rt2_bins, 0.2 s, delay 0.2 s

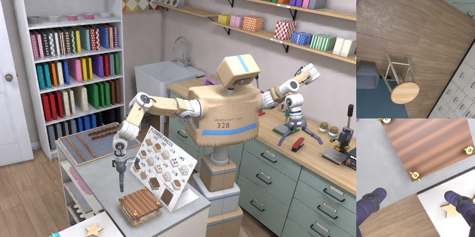R 262 -680 1030, 0 0 -100, 98 -19 0, 80, tips 0 -49 146, 0 48 146. L 420 206 1192, 42 7 -91, 68 63 36, 126, tips 0 101 127, 0 -100 130. Base. Camera 1432 -863 2031, -82 32 -48, 34 94 5

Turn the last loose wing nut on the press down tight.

0 128 128 135 128 128 128 93 128 128 128 128 128 128 128 128 128 128 128 128 0 128 128 128 128 128 128 128 128 128
